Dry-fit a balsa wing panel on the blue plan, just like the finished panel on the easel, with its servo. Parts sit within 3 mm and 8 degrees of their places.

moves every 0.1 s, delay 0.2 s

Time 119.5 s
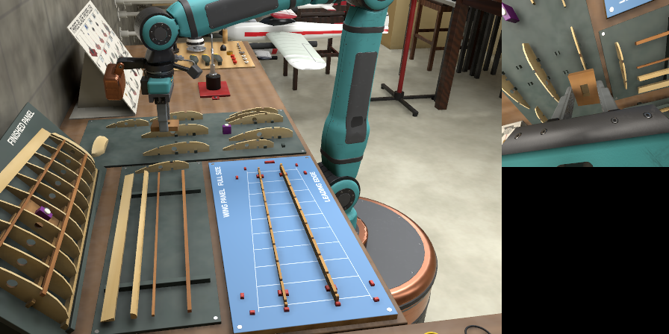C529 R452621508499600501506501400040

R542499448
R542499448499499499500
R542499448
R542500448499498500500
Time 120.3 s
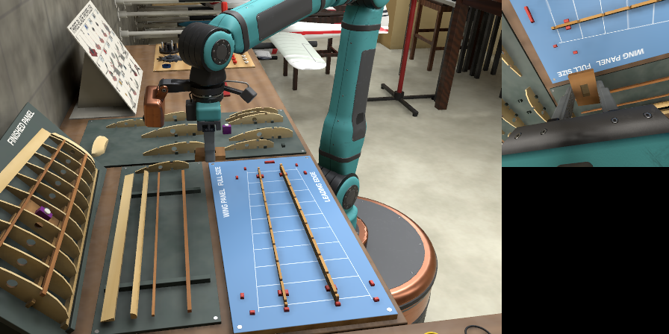C529 R484621468499600501510501401040

R542499448499499499500
R542499448
R541499448499499499500
R541499448499498500500
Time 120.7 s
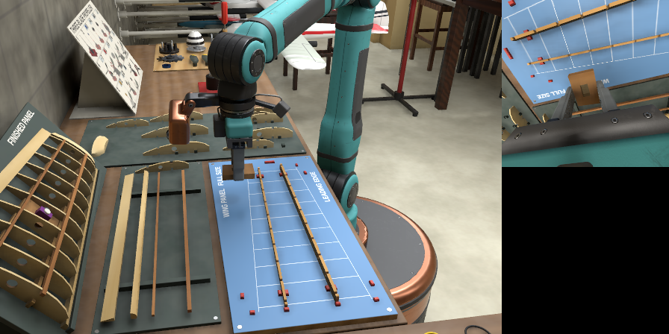C529 R500621448500600501511501401040

R541500449
R537503454
R532508461500499499500
R522517473
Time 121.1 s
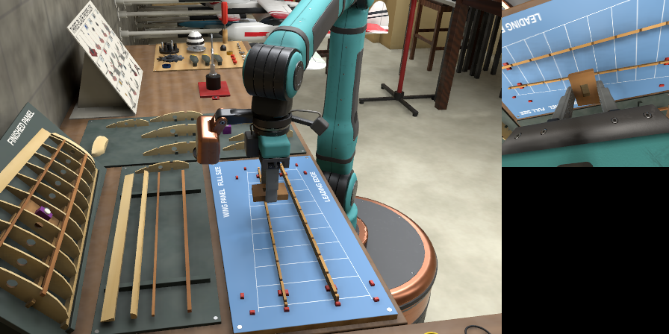C529 R514622430499600500513501401040

R514526484
R506526494
R503520498
R501510500499500500500
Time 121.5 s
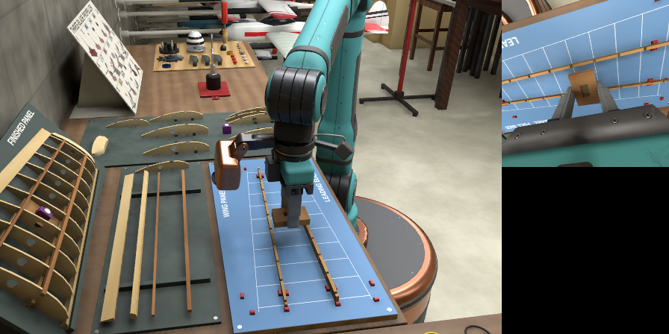C529 R519630424500600501514501401040

hold
hold
hold
hold
